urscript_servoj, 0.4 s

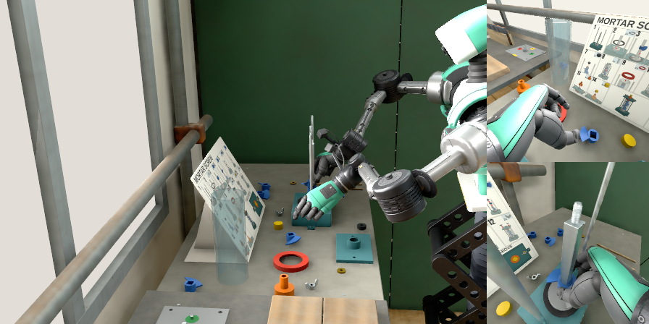R joints 95 40 -111 115 37 -92 163, 525 -149 127, 47 19 -86, 37 -93 0, 15, tips 16 25 125, 15 66 125, 7 44 64, -10 42 58, -22 41 52. L joints 69 42 -88 118 13 -92 150, 519 103 121, 52 -32 -79, -53 -85 0, 27, tips 15 -18 124, 15 -76 125, 6 -44 74, -10 -40 66, -21 -39 60. Torso joints 242. Base. Camera 284 1599 795, 25 -91 -32, -97 -25 -5
servoj([1.6657, 0.6966, -1.9354, 2.0120, 0.6389, -1.6002, 2.8421]) # right
rq_move(216) # right
set_thumb([0.016, 0.025, 0.125]) # right
set_index([0.015, 0.066, 0.125]) # right
set_middle([0.007, 0.044, 0.064]) # right
set_ring([-0.010, 0.042, 0.058]) # right
set_little([-0.022, 0.041, 0.052]) # right
servoj([1.2036, 0.7348, -1.5431, 2.0676, 0.2211, -1.6000, 2.6171]) # left
rq_move(182) # left
set_thumb([0.015, -0.018, 0.124]) # left
set_index([0.015, -0.076, 0.125]) # left
set_middle([0.006, -0.044, 0.074]) # left
set_ring([-0.010, -0.040, 0.066]) # left
set_little([-0.021, -0.039, 0.060]) # left
set_torso([0.242])
set_base([0.000, 0.000, 0.0000])

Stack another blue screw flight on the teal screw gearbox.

servoj([1.6637, 0.6960, -1.9353, 2.0101, 0.6375, -1.5991, 2.8423]) # right
rq_move(218) # right
set_middle([0.007, 0.044, 0.065]) # right
set_ring([-0.011, 0.042, 0.057]) # right
set_little([-0.021, 0.040, 0.052]) # right
rq_move(181) # left
set_index([0.015, -0.077, 0.125]) # left
set_ring([-0.010, -0.040, 0.065]) # left
